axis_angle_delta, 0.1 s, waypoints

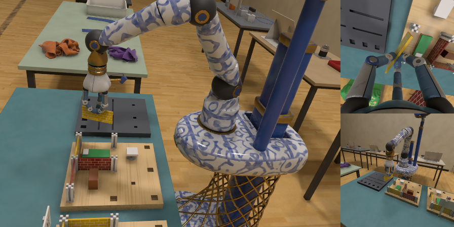R 527 12 137, -1 -4 -100, 29 96 -4, 1, tips 0 -11 147, 5 5 146, -6 5 145. Base. Camera 497 920 692, -22 -83 -51, -98 17 15

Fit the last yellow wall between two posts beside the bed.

position: 0.0 3.9 -1.2; rotation: 0.00 0.00 1.00 12.8; gripper: 0.2; thumb: 0.0 1.5 -0.8; index: -1.5 -1.0 -1.1; middle: 1.5 -1.0 -1.1
base: 0.0 0.0 0.0
